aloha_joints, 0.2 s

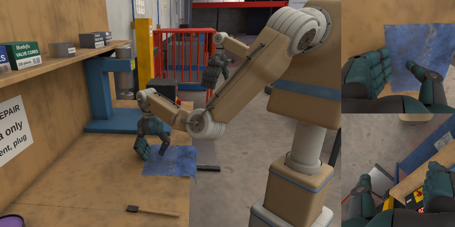R joints 55 15 60 17 -113 -81, 662 -242 228, 0 0 -100, 0 100 0, 156, tips 0 -96 181, 43 93 184, 14 93 184, -14 93 184, -43 93 184. L joints 21 25 77 28 -100 46, 510 376 29, -4 -5 -100, -71 -70 6, 44, tips 0 36 181, 43 -33 184, 14 -33 184, -14 -33 184, -43 -33 184. Torso joints 703. Camera -265 893 596, 72 -58 -38, -63 -78 -1
[0.372, 0.435, 1.336, 0.485, -1.742, 0.795, 0.28, 0.000, 0.036, 0.181, 0.043, -0.033, 0.184, 0.014, -0.033, 0.184, -0.014, -0.033, 0.184, -0.043, -0.033, 0.184, 0.953, 0.263, 1.043, 0.300, -1.965, -1.420, 1.00, 0.000, -0.096, 0.181, 0.043, 0.093, 0.184, 0.014, 0.093, 0.184, -0.014, 0.093, 0.184, -0.043, 0.093, 0.184, 0.703]

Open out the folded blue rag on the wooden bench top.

[0.388, 0.442, 1.300, 0.491, -1.730, 0.784, 0.29, 0.000, 0.036, 0.181, 0.043, -0.034, 0.184, 0.014, -0.036, 0.184, -0.014, -0.033, 0.184, -0.043, -0.033, 0.184, 0.954, 0.263, 1.041, 0.299, -1.965, -1.420, 1.00, 0.000, -0.096, 0.181, 0.043, 0.093, 0.184, 0.014, 0.093, 0.184, -0.014, 0.093, 0.184, -0.043, 0.093, 0.184, 0.703]
